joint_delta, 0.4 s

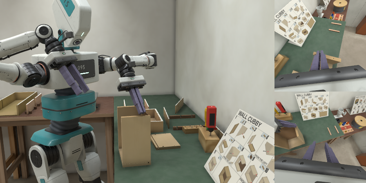R joints 141 74 -105 128 -81 81 40, 428 -267 383, 56 15 -81, 26 -97 0, 40. L joints 95 23 -87 108 -118 77 66, 527 -14 257, 56 -24 -79, -39 -92 0, 4. Torso joints 389. Base. Camera 1190 -973 577, -57 80 -20, 82 58 -2

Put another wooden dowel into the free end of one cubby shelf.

R502497502495504503498500 L519493493478545500484518 T497
